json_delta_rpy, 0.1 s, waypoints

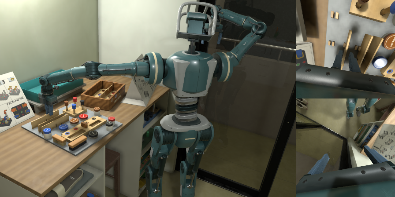R 319 -267 472, 0 0 -100, 0 100 0, 110. L 188 792 68, -1 0 -100, -73 -68 0, 21. Base. Camera -1299 623 869, 87 -26 -43, -25 -97 7

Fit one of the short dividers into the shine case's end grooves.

{"right": {"position": {"x": -0.1, "y": 0.0, "z": 0.0}}, "left": {"position": {"x": -0.1, "y": 0.2, "z": -16.5}, "rotation": {"roll": 0.1, "pitch": 0.0, "yaw": -0.1}}, "base": {"forward": 0.1, "left": 0.0, "turn_left": 0.0}}
